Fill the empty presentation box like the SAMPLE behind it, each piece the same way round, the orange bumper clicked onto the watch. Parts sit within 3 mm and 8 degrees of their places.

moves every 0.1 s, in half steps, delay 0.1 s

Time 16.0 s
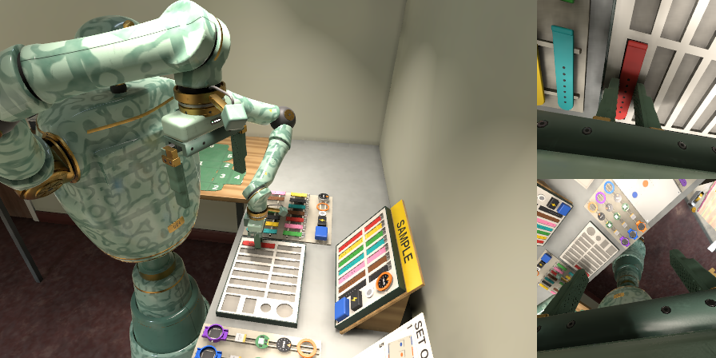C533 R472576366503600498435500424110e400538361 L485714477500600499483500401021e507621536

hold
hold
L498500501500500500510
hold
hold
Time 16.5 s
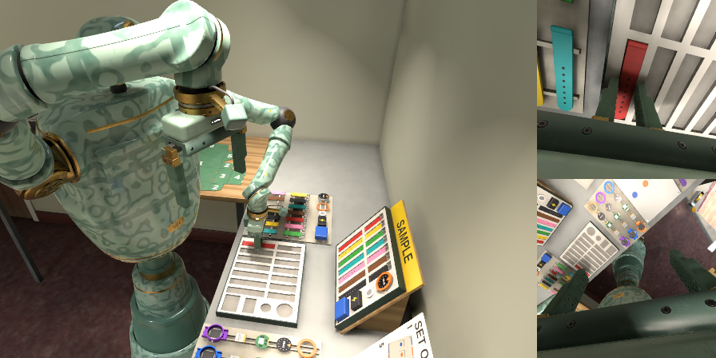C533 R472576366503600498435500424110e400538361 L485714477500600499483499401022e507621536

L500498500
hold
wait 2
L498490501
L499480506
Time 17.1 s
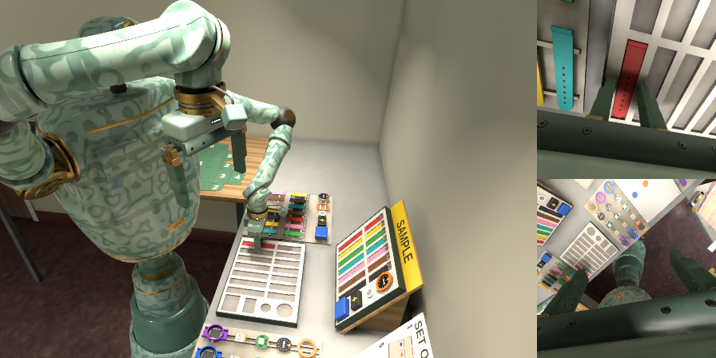C533 R472576366503600498435500424110e400538361 L485714477500600499483500401031e507621536

L502472520
L506472540
L510482562
L512494578
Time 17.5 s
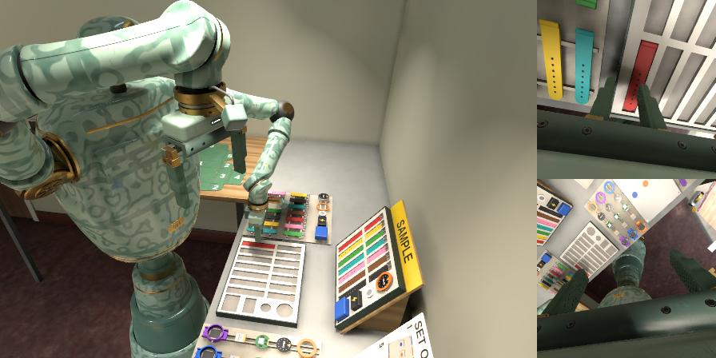C533 R472576366503600498435500424110e400538361 L486708483501600499483499401031e506617541

L512498585
L512500582
L510502572
L506504557
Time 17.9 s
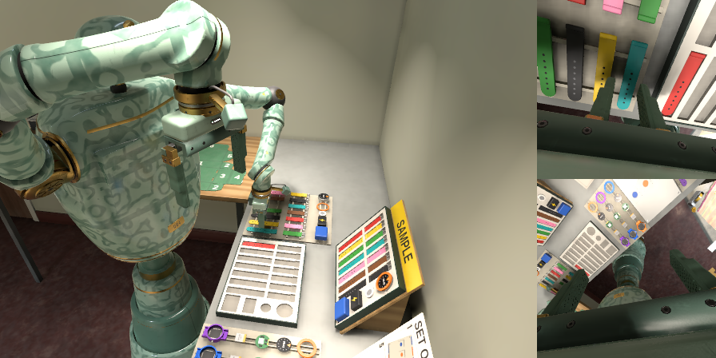C533 R472576366503600498435500424110e400538361 L489708500501600499483499401031e499610557

L504508536
L504510519
L501506509
hold
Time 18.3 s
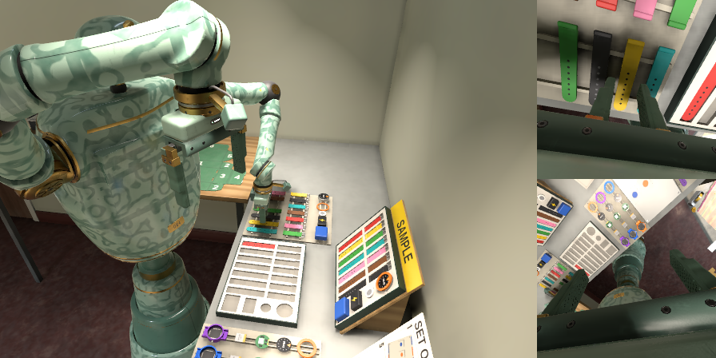C533 R472576366503600498435500424110e400538361 L490710507501600499483499401031e495607563

L500500500
hold
L500502500
L499512498
L496524498
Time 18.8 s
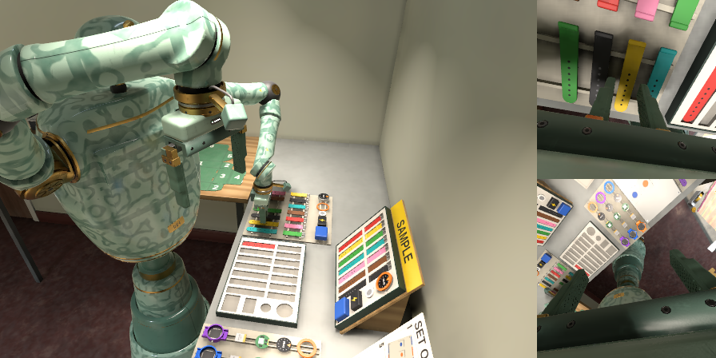C533 R472576366503600498435500424110e400538361 L490710507501600500483500401031e495608563

L496522498
L497514500
L500508500
hold
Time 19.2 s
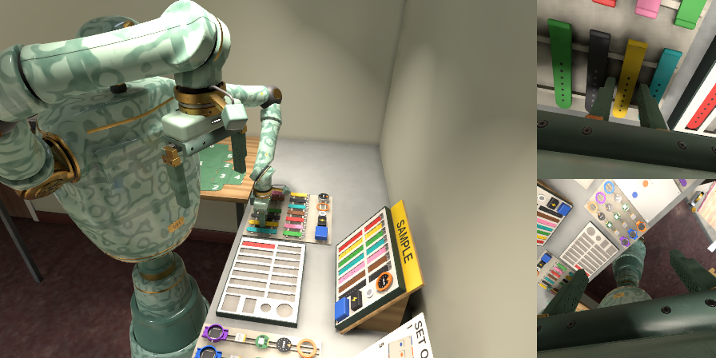C533 R472576366503600498435500424110e400538361 L490715507501600500483500401031e496610560

hold
L500500500500500500487
hold
hold
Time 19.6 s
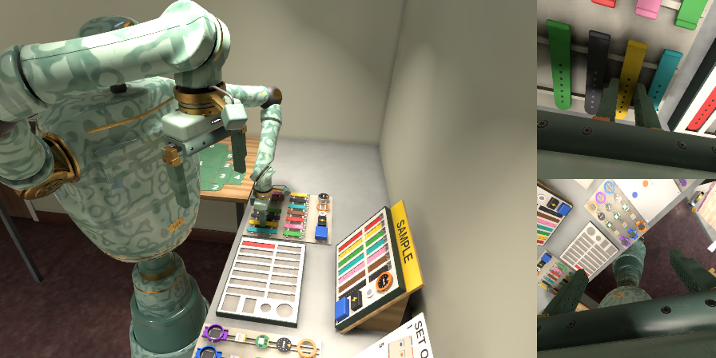C533 R472576366503600498435500424110e400538361 L490715507501600500483500401021e496610560

hold
L500500500500500500496
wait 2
L499488498500500500490
L497476492
L495472472
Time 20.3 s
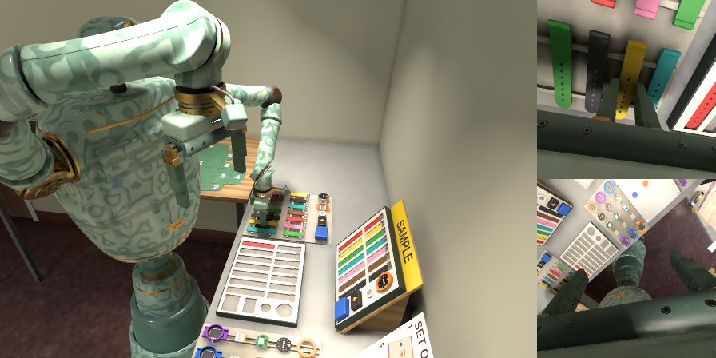C533 R472576366503600498435500424110e400538361 L490713507501600500483500401021e496610561

L491476447
L487486421e538526440
L486494402e548536416
L484498396
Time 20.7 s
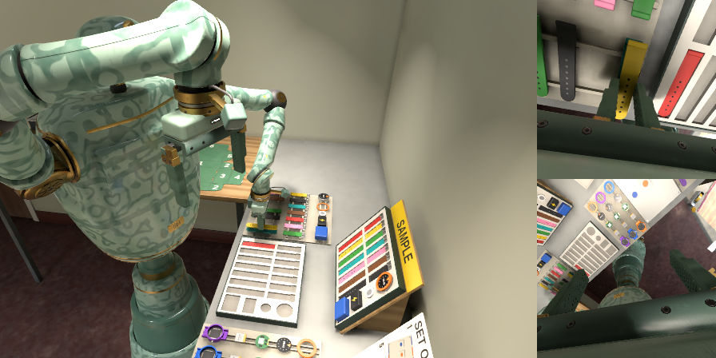C533 R472576366503600498435500424110e400538362 L488709493501600500483500401021e500612554

L485500400
L486502412
L488504432
L491506457
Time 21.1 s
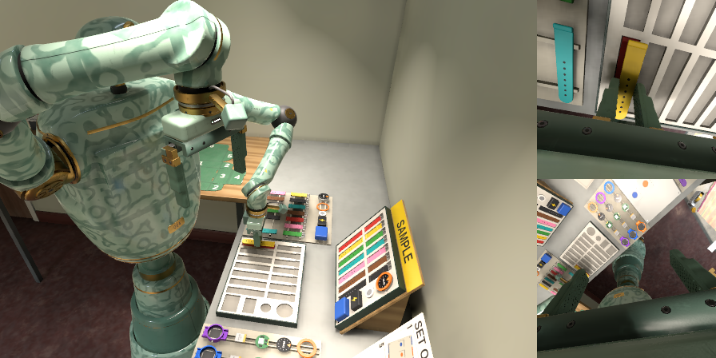C533 R472576366503600498435500424110e400539362 L485710473500600500483500401021e508620535

L495510476
L497508490
hold
hold
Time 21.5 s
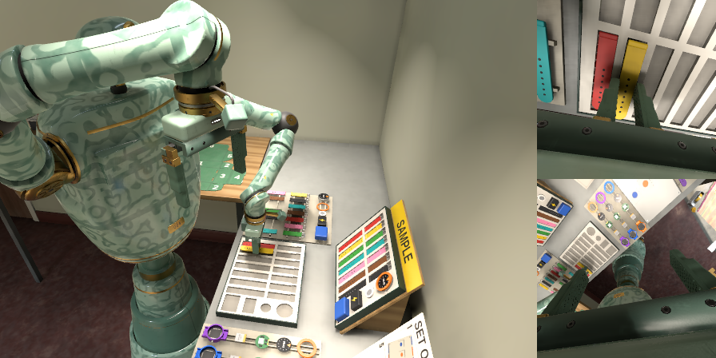C533 R472576366503600498435500424110e400539362 L484711468500600499483500401021e509623528

hold
L500506500
L500512500
L500512500
L500508500
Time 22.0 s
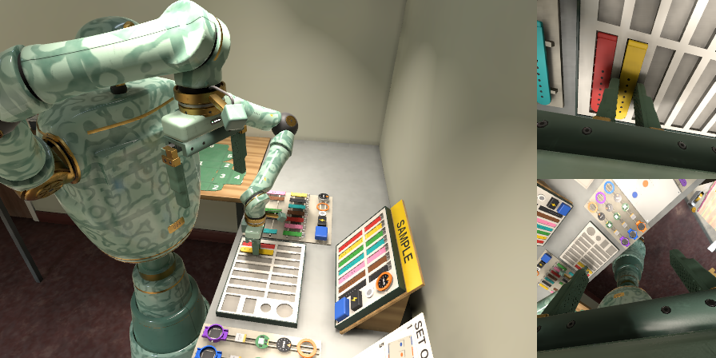C533 R472576366503600498435500424110e400539362 L484713468500600500483500401021e508624528

hold
hold
L498500501
hold
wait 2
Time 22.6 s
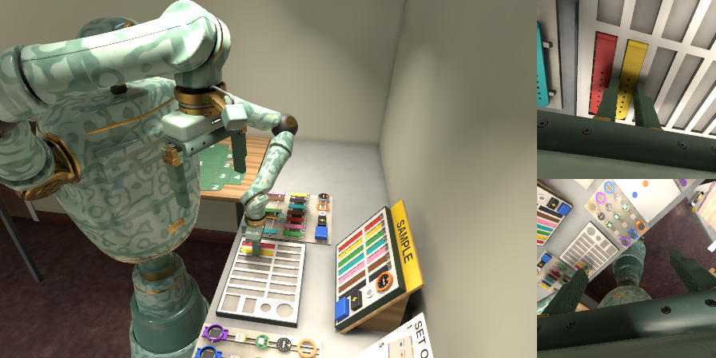C533 R472576366503600498435500424110e400539362 L484714468500600499483499401021e508624528

L500500500500500500510
hold
hold
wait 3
L500486500
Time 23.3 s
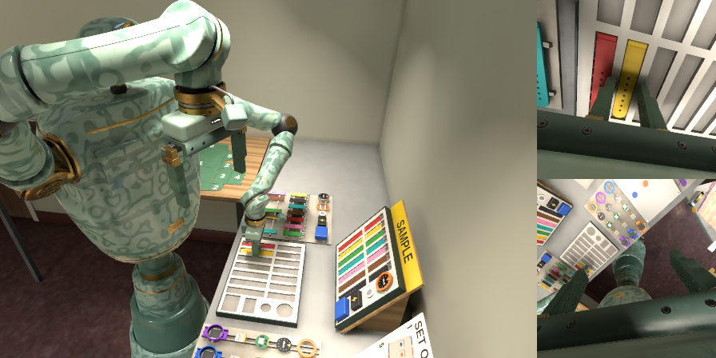C533 R472576366503600498435500424110e400539362 L484714468500600499483499401031e508624528

L500472503
L504456512
L511448529
L521448554
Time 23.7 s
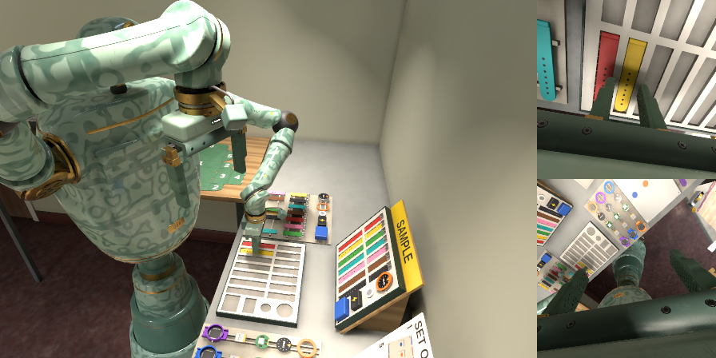C533 R472576366503600498435500424110e400539362 L484708469500600499483499401031e509621530

L529454578
L534466591
L533478597
L528486598
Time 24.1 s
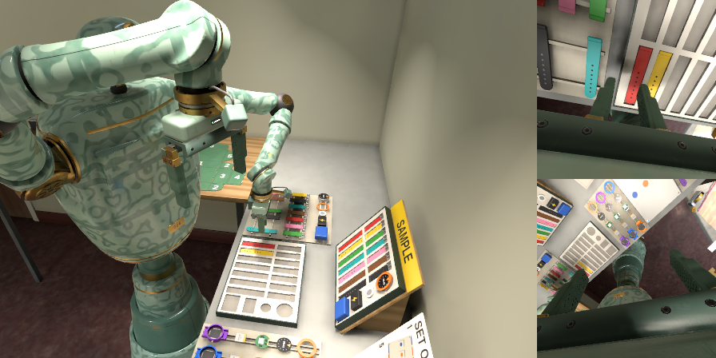C533 R472576366503600498435500424110e400539362 L490699484500600499483499401031e504611548

L521490601
L510498603
L503508604
L495520600
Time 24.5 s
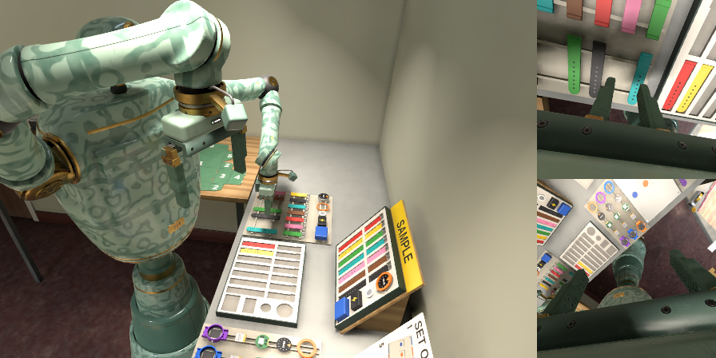C533 R472576366503600498435500424110e400539362 L495697503500600499483499401031e491602567

L492530592
L493542566
L495548541
L496540518
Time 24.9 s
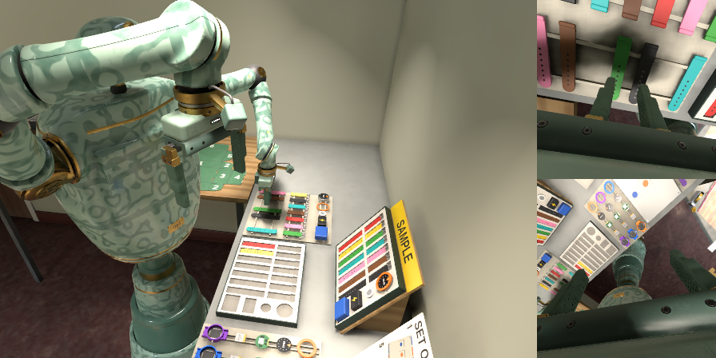C533 R472576366503600498435500424110e400539362 L494703525501600499483500401031e482596575

L499528506
L498514501
hold
hold
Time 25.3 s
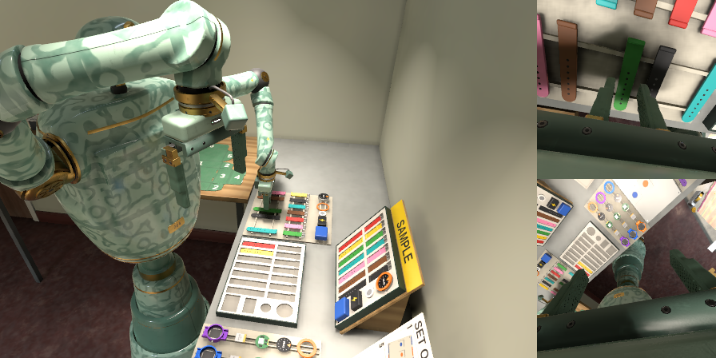C533 R472576366503600498435500424110e400539362 L493710527501600500483500401031e484599573

hold
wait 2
L502512499
L503524500
L501524502
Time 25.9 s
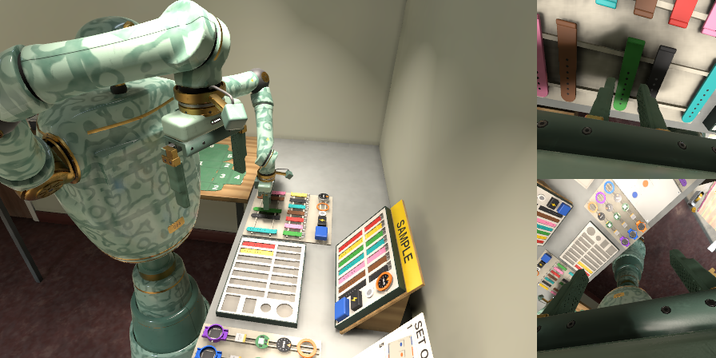C533 R472576366503600498435500424110e400539362 L493711527501600500483500401031e485599573

L500516500
hold
L498502501
L498502501
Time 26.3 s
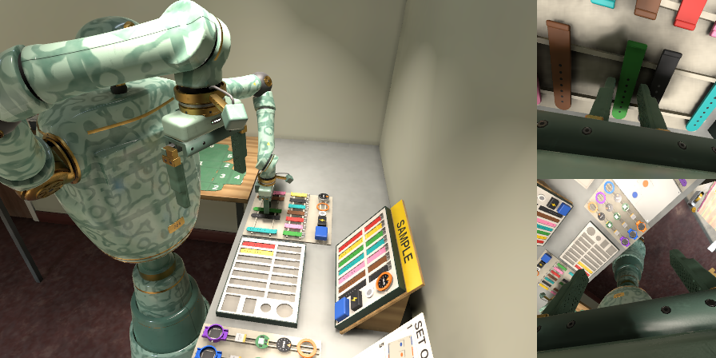C533 R472576366503600498435500424110e400539362 L494715527501600500483500401031e487602571

L500500500500500500487
hold
hold
hold
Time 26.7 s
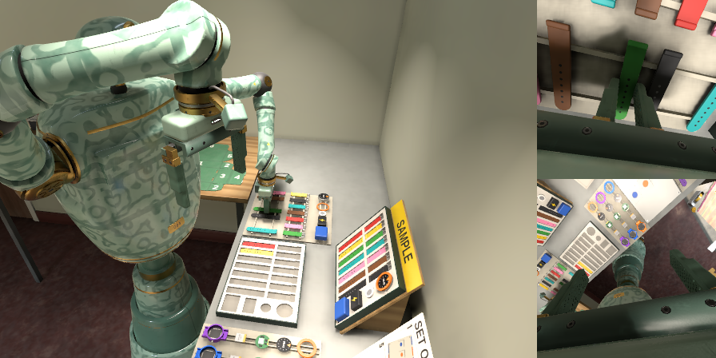C533 R472576366503600498435500424110e400539362 L494715527501600500483500401021e487602571

hold
L500500500500500500496
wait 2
L498488501500500500490
L499474498
L499458488
L501446474
